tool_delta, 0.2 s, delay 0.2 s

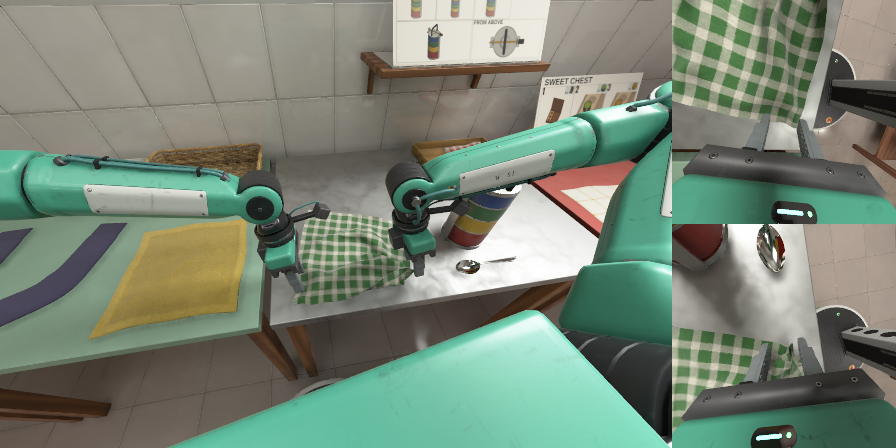R 182 441 290, 26 96 -13, 14 -17 -98, 40. L -82 437 249, 20 97 -16, 13 -19 -97, 40. Base. Camera 484, 0 73 68, 100 0 0

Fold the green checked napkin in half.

R500502498500500500500 L500502499 B500500500
